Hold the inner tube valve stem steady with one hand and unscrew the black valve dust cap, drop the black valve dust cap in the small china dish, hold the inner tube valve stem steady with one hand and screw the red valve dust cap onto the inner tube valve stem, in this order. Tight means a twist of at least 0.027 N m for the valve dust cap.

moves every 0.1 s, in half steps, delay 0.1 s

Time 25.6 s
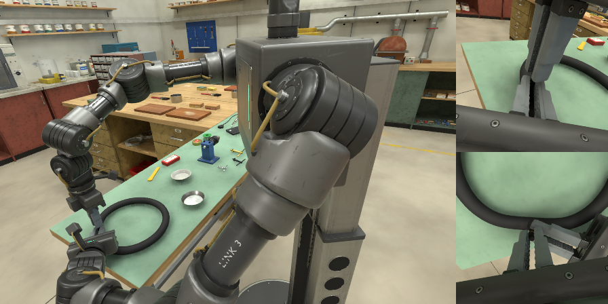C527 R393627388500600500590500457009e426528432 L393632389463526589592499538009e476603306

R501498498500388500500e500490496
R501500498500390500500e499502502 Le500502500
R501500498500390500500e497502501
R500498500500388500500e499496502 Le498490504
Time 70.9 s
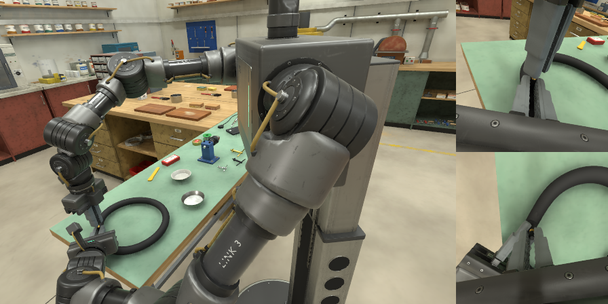C527 R393626388500600500515500599009e426525431 L393632389463526589592500538009e476603306

R500500500500386500500
R500500500500384500500e497500501
R502500501500386500500e497500503
R502500501500386500500e498504506
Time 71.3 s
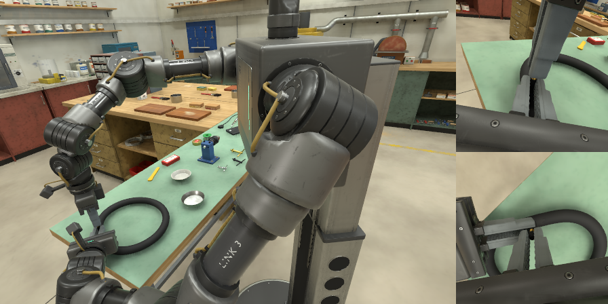C527 R393626388500600501438499579009e427525431 L393632389463526589592500538009e476603306

R500500500500384500500e497500501
R500500500501384498500e499498497
R500500500501384498500e500498500 Le500504500
R502500501500386500500e498498504
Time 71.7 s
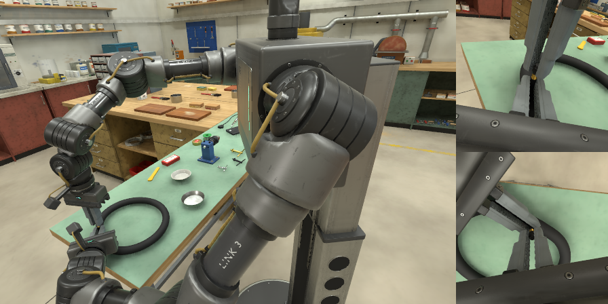C527 R393626388500600500400499509009e427525431 L393632389463526589592500538009e476603306

R500500500500386500500e499502502
R502502501501386498500
R500500500501386498500
R500500500500392500500
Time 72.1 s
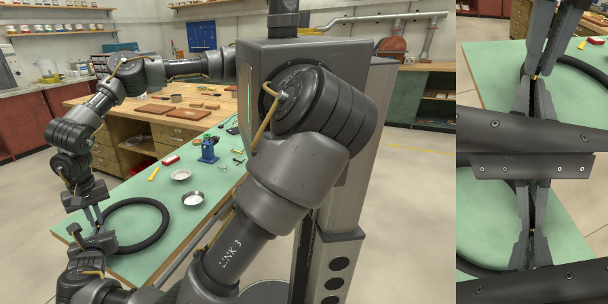C527 R393626388500600500425500434009e427525431 L393632389463526589592499538009e476603306

R501496498500430500500
R502494501500472500500
R500494500
hold
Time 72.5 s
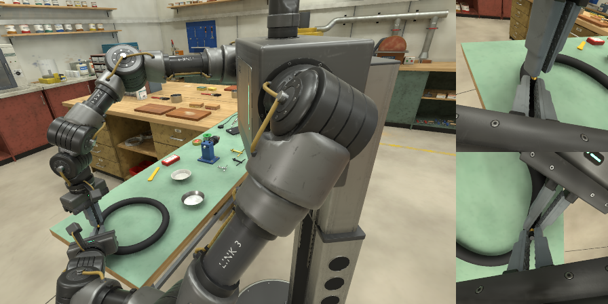C527 R393625388500600500458500409009e427521429 L393632389463526589592499538009e476603306

R500498500500500500500
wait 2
R502488505
R506476511501502503500
R516468528500502506500
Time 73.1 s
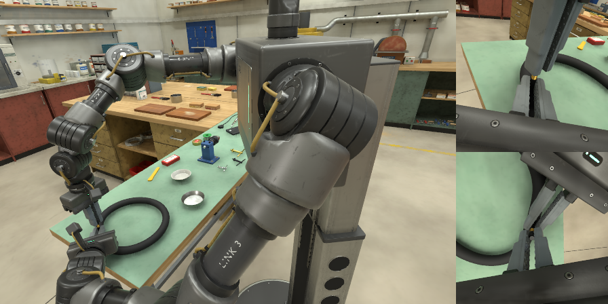C527 R393624389500600500458500409009e427520429 L393632389463526589592499538009e476603306

R528470546501504507500
R542474572501504509500
R551480586501504509500
R554488594501506509500
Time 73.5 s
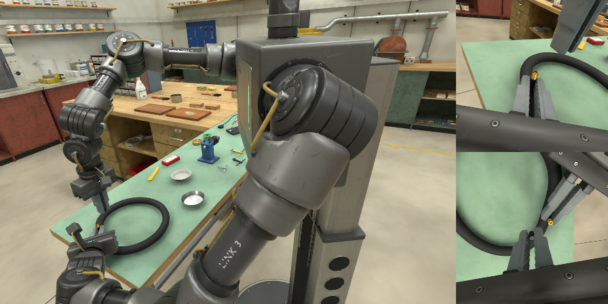C527 R400618400493600501455498411009e425509446 L393632389463526589592499538009e476603306

R556496595503506508500
R557500593503504508500e500506600
R555502592503504508500e501532613
R554504594501504509500
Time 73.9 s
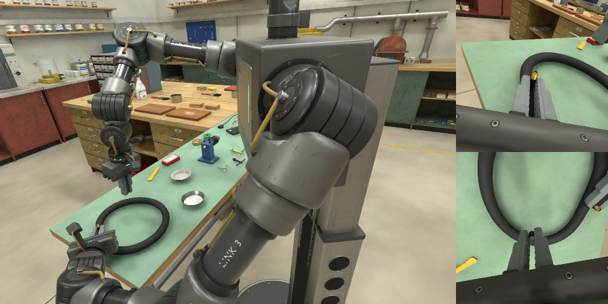C527 R410617416487599502453496412009e425507460 L393632389463526589592499538009e476603306

R555508597501504509500e514524597
R556508595501504509500e519528595
R557510593501504507500e524540599
R556512595503504508500e528542594
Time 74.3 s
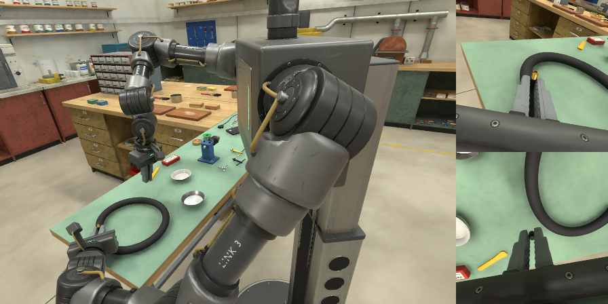C527 R421618435481598503451493413009e428513482 L393632389463526589592499538009e476603306

R554518594502506510500
R554522594502506512500
R552524589502506512500
R548532578500504511500e553554585
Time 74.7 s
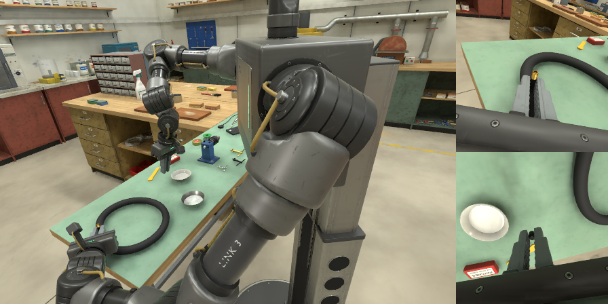C527 R432621455475597505448490415009e435521500 L393632389463526589592499538009e476603306

R540538566501504509500e556564580
R528540546501504509500
R515536526501504509500
R505524509
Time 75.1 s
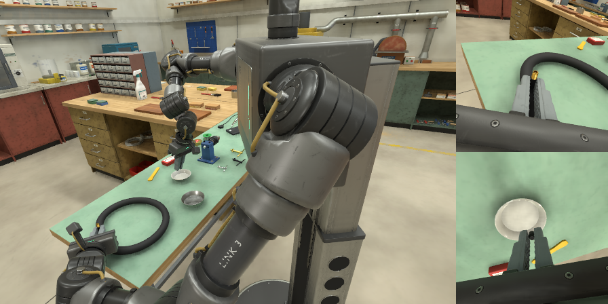C527 R441628468468595506446487417009e445532515 L393632389463526589592500538009e476603306

R501508503
hold
hold
hold
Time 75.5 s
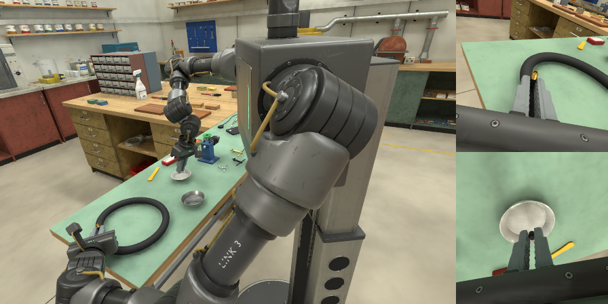C527 R441631470466594506446486417009e447535517 L393632389463526589592499538009e476603306

R501514498e507520505
R499526497e516538509
R500530500e517536511
R499526502500500500515e514526512
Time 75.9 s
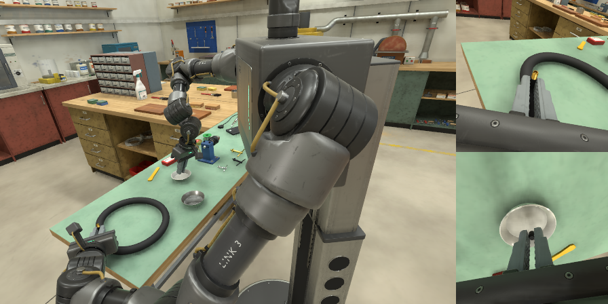C527 R441634469466594506446486417009e448539518 L393632389463526589592499538009e476603306

R500516500500500500510
hold
hold
hold
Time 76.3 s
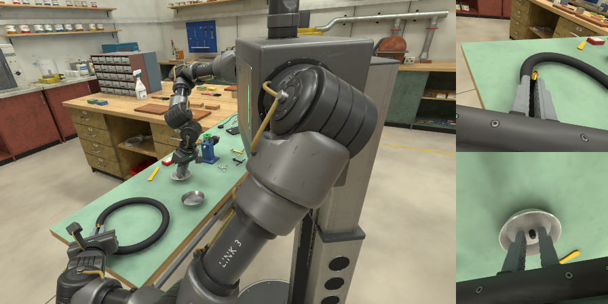C527 R441638470466594507446486417019e450542519 L393632389463526589592499538009e476603306

hold
R500470504500502500503
R498440510497506501500
R494416526496516500500
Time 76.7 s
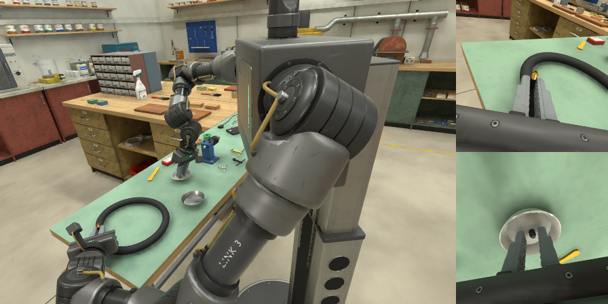C527 R441636470467594507445486417019e449541519 L393632389463526589592499538009e476603306

R492412546494530500500
R490418572491546501500
R490436591488558504500e591444579
R491456605487568505500
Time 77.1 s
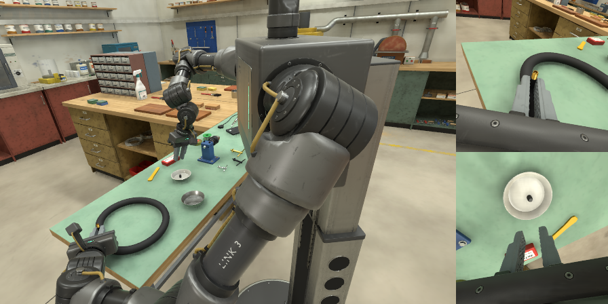C527 R440619478468594508430482430022e457527528 L393632389463526589592499538009e476603306

R493470612485572505500
R498480614485576505500
R507486613486578507500
R521490611486582507500
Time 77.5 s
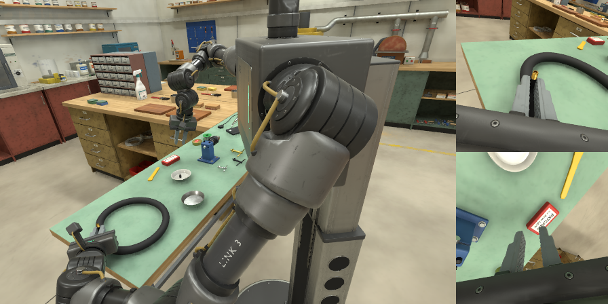C527 R439612501470594514407474475022e481524542 L393632389463526589592499538009e476603306

R533492609487584510500
R548492604489584511500
R559494598489584511500
R571496590489584511500
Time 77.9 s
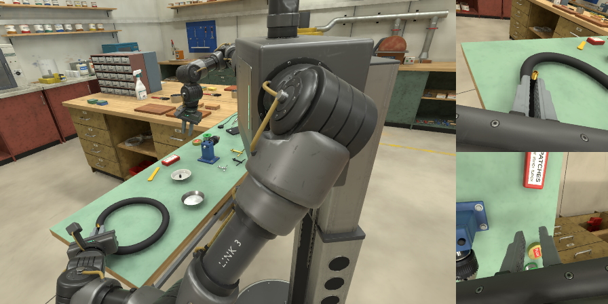C527 R445610523475594521411469533022e503528549 L393632389463526589592499538009e476603306

R577498586491584511500e597506506
R584498580495580513500e593484500 Le500498500
R588498575496578514500e588464496 Le500502500
R591500573496576514500e584454492
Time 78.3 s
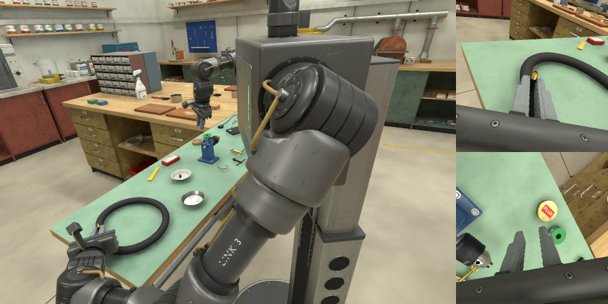C527 R460609541481594527448467579022e524529550 L393632389463526589592499538009e476602306

R593500569498576514500e577446487
R595500568499576517500e577448482
R596502566503574519500
R598506567505574519500
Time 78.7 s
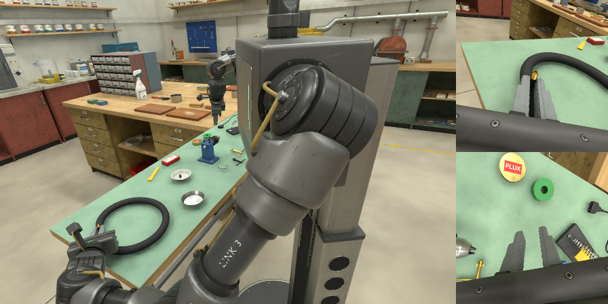C527 R479609555488593534500466594022e540519547 L393632389463526589592499538009e476603306

R599510563507572520500
R600512561510570522500e575498471
R600512557514568523500e579510466
R601514553516566524500e578518463
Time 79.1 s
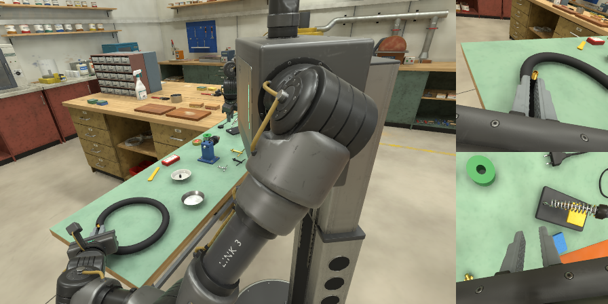C527 R499611568495590543550465579022e555516542 L393632389463526589592499538009e476603306

R602518551519564527500e577522461
R602522551523562529500e581536456
R600526550524558530500e575534451
R594530554526552530500e552516463
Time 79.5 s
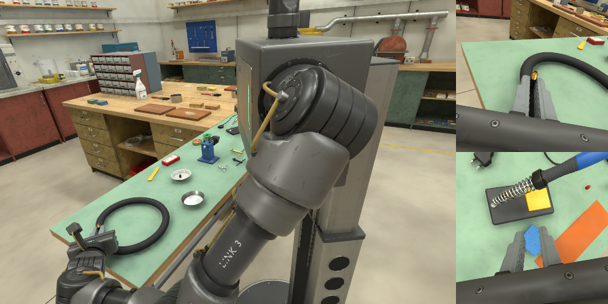C527 R520615579501583555586471543022e572521534 L393632389463526589592499538009e476603306

R589534563529546529500e528506479
R579536576530540528500e517522490
R565538583531532524500e516554487
R552542589532524522500e502574494
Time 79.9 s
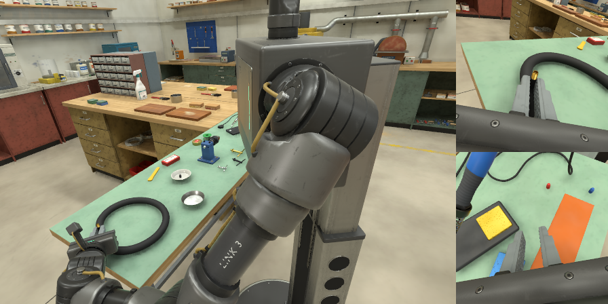C527 R539622592506572569599485506022e579525528 L393632389463526589592499538009e476603306

R537542587530518517500e492580499
R522534576523510512500
R510526560518506508500e484564502
R501512535e488540502
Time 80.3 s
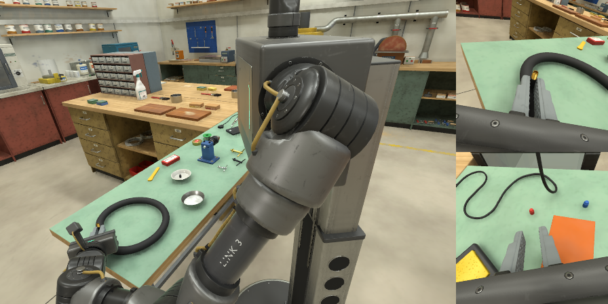C527 R548630609509558581599498490022e578540528 L393632389463526589592500538009e476602306

Re496518500
hold
hold
hold
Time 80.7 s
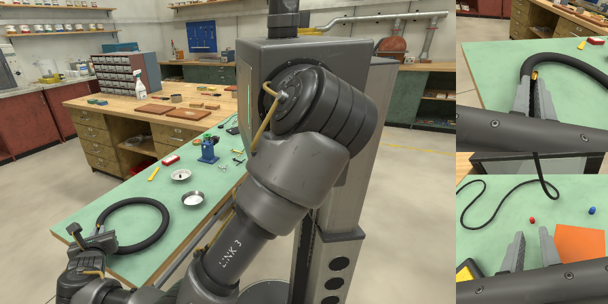C527 R548632613509555583599500489022e577545527 L393632389463526589592499538009e476603306

hold
hold
R497500501
hold
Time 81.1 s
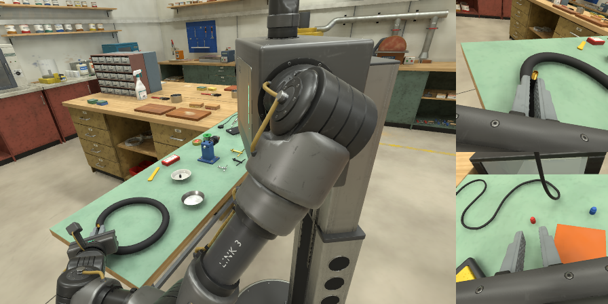C527 R548632613509555583599500489022e577544527 L393632389463526589592499538009e476603306

hold
R498500499
hold
hold
R506508522503500499497
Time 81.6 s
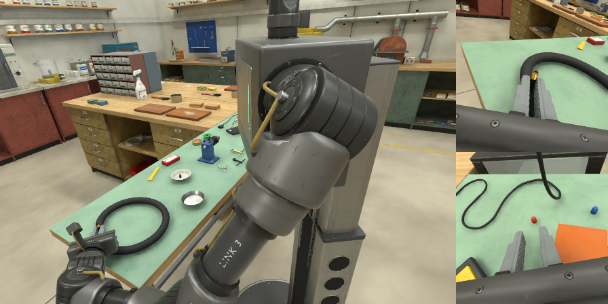C527 R548632613509555583599500489022e577545528 L393632389463526589592499538009e476603306

R510518543e480530507
R509522551e479540504
R508520544e483538499
R508514534e485532500
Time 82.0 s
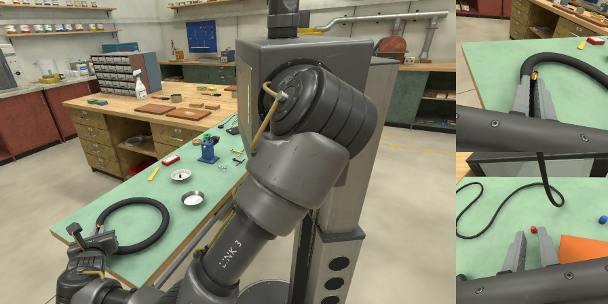C527 R549636621509554584599500489019e574550529 L393632389463526589592499538009e476603306

R506510522e487524501
R502504512e490514502
Re498504499
R500500500
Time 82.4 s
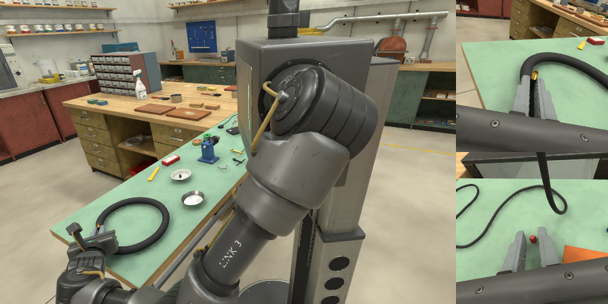C527 R550638625509554584599500489019e571555529 L393632389463526589592499538009e476603306

hold
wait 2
R499500502
R501502503500500500481
hold
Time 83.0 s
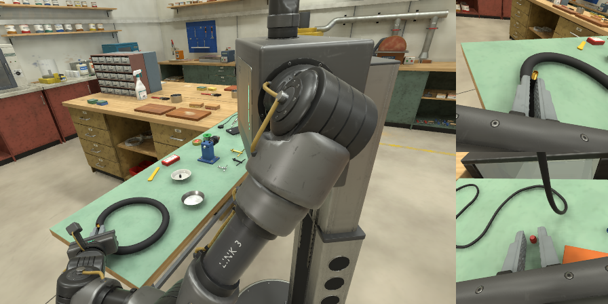C527 R550638625509554584599500489019e571555529 L393632389463526589592499538009e476603306

hold
hold
R500500500
hold
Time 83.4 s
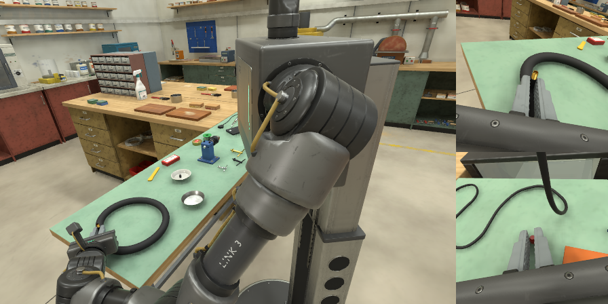C527 R550638626509554584599500489009e571555529 L393632389463526589592499538009e476603306

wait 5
R503498499
hold
hold
hold
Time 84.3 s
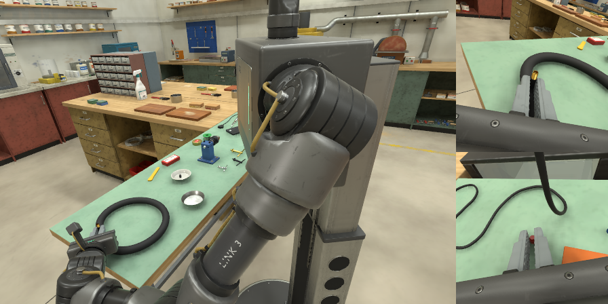C527 R550638626509554584599500489009e571555529 L393632389463526589592499538009e476603306

R498486484
R496472464497500501500
R495460435491500501500
R491454412487500501500e558440470
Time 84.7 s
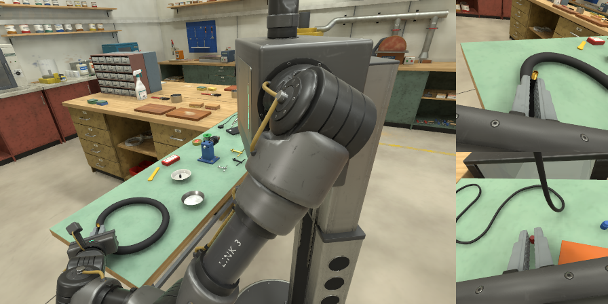C527 R550634621509555583599500489009e574552528 L393632390463526589592499538009e476603306

R487452397484500502500e552426474
R480456392480498502500e526402496
R464462398476496501500e490384524
R447466404472494499500e470396531
